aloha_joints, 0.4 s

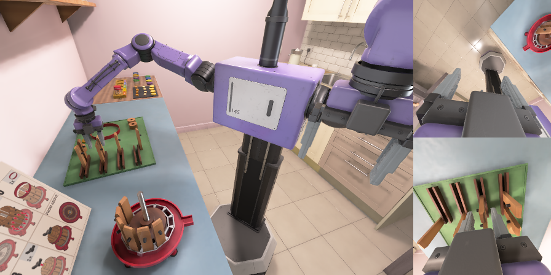R joints 151 65 -3 86 -42 -72 -44, 449 -561 977, -1 0 -100, 86 -52 -1, 40. L joints 152 61 60 114 -8 -130 96, 389 259 1267, 0 0 -100, 0 -100 0, 94. Torso joints 829. Base. Camera 710 216 1468, -68 -48 -56, -59 81 2
[2.656, 1.063, 1.049, 1.981, -0.132, -2.263, 1.674, 1.00, 2.640, 1.130, -0.044, 1.505, -0.735, -1.255, -0.769, 0.43, 0.829, 0.000, 0.000, 0.000]

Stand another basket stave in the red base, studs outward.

[2.655, 1.061, 1.049, 1.981, -0.132, -2.262, 1.674, 1.00, 2.601, 1.137, -0.032, 1.505, -0.766, -1.205, -0.779, 0.29, 0.829, 0.000, 0.000, 0.000]
